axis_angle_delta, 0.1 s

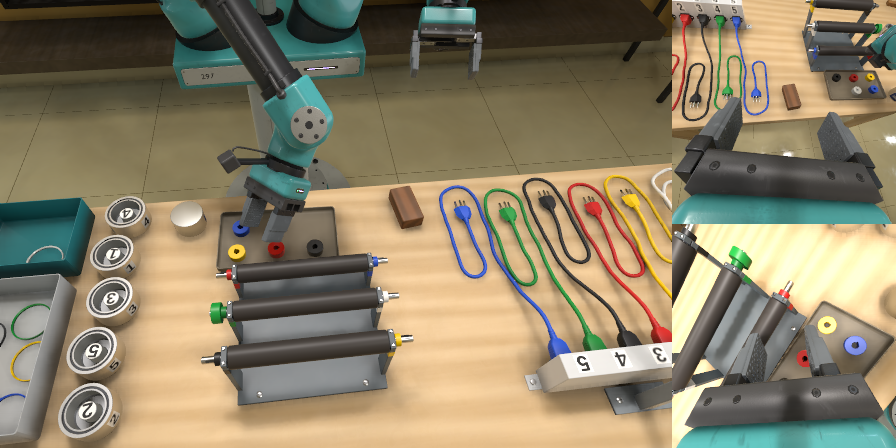R 684 -40 117, 57 -45 -69, -75 -63 -21, 49. L 459 315 236, 84 -18 -51, -23 -97 -5, 94. Camera 1096 18 714, -56 9 -83, 14 99 2

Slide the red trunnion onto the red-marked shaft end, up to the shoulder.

right position: -0.9 0.8 -2.1; rotation: -0.88 0.11 -0.47 9.6
left position: 0.0 0.0 0.0
